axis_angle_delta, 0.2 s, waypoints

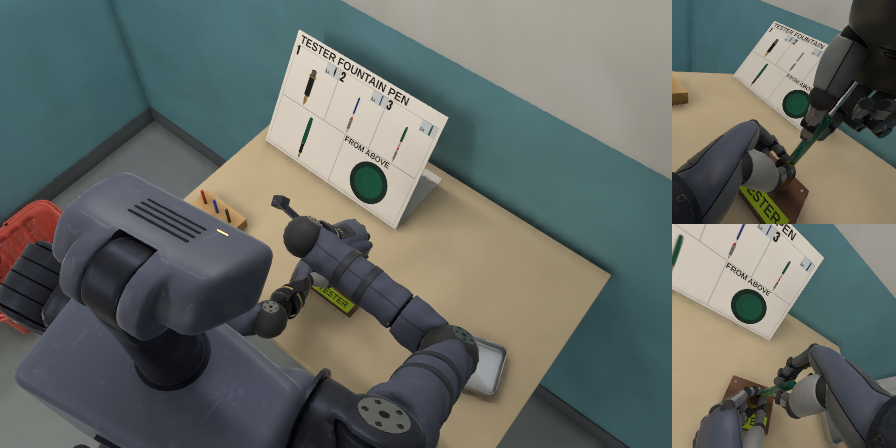R 490 8 141, 0 0 -100, 91 -42 0, 5, tips 16 38 123, 23 55 125, 6 61 125, -10 40 62, -21 40 55. L 486 12 65, 58 -65 -50, -75 -67 0, 0, tips 15 -38 123, 16 -56 125, 7 -45 63, -10 -43 56, -22 -42 51. Base. Camera -85 -262 1274, 47 24 -85, 45 -89 0

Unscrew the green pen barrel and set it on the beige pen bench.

right position: -0.1 -0.1 0.0; rotation: 0.02 0.01 1.00 26.5; gripper: 0.0; thumb: -0.1 0.8 -0.3; index: -0.1 -0.3 -0.1; middle: 0.0 -0.5 -0.2; ring: 0.0 0.0 -0.3; little: 0.1 0.0 -0.1
left position: -0.1 -0.2 0.0; rotation: -0.08 0.10 0.99 0.4; thumb: 1.0 -3.4 -1.9; index: 0.8 3.6 -2.1; middle: 0.0 0.0 0.0; ring: 0.0 0.0 0.0; little: 0.0 0.0 0.0
base: 0.0 0.0 0.0
